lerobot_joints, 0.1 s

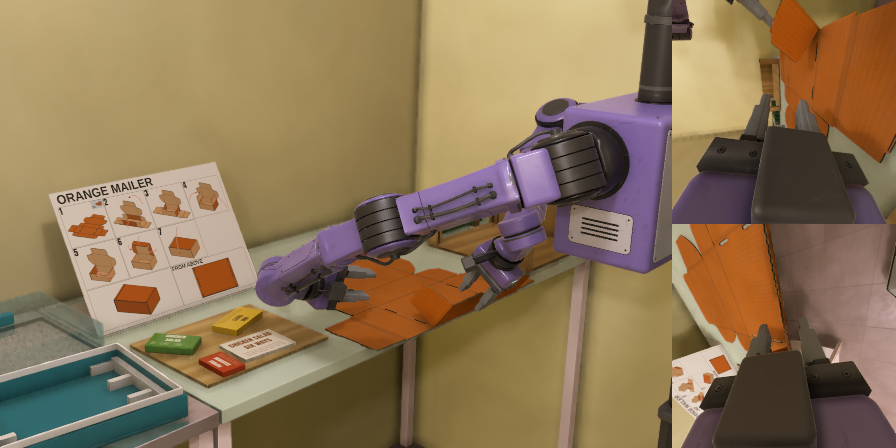R joints 86 5 60 114 11 108 0, 382 8 886, 57 -15 -81, -82 1 -58, 41. L joints 66 37 79 47 141 101 -72, 538 170 911, -20 -95 -22, 20 18 -96, 39. Torso joints 826. Base. Camera -596 1466 1554, 65 -70 -29, -73 -69 1
{"right_j1.pos": 86.2, "right_j2.pos": 4.7, "right_j3.pos": 60.0, "right_j4.pos": 113.9, "right_j5.pos": 11.1, "right_j6.pos": 108.0, "right_j7.pos": -0.5, "right_grip.pos": 44, "left_j1.pos": 65.9, "left_j2.pos": 36.6, "left_j3.pos": 78.5, "left_j4.pos": 47.1, "left_j5.pos": 140.7, "left_j6.pos": 100.6, "left_j7.pos": -71.6, "left_grip.pos": 41, "t1.pos": 826.1, "forward.pos": 0.0, "left.pos": 0.0, "turn_left.pos": 0.0}

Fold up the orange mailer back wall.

{"right_j1.pos": 85.0, "right_j2.pos": 5.2, "right_j3.pos": 59.2, "right_j4.pos": 112.2, "right_j5.pos": 10.4, "right_j6.pos": 106.1, "right_j7.pos": -0.4, "right_grip.pos": 44, "left_j1.pos": 65.9, "left_j2.pos": 36.7, "left_j3.pos": 78.5, "left_j4.pos": 47.1, "left_j5.pos": 140.7, "left_j6.pos": 100.6, "left_j7.pos": -71.7, "left_grip.pos": 41, "t1.pos": 826.1, "forward.pos": 0.2, "left.pos": 0.0, "turn_left.pos": 0.0}
